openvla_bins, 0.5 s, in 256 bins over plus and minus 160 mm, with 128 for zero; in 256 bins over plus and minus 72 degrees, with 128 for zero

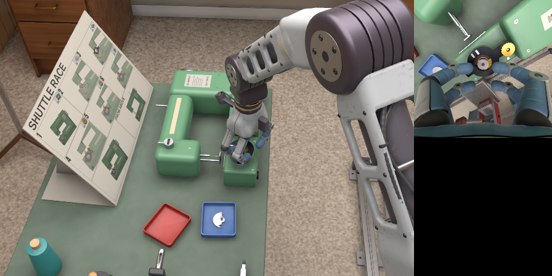R 95 28 1178, 4 66 75, 66 -58 47, 30, tips 18 -23 131, 18 23 131, -18 22 130, -18 -22 130. Base. Camera 999, -4 -66 -75

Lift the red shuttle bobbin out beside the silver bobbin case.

128 134 135 128 128 128 38 128 131 128 128 123 127 128 124 128 128 132 128 128 128 128
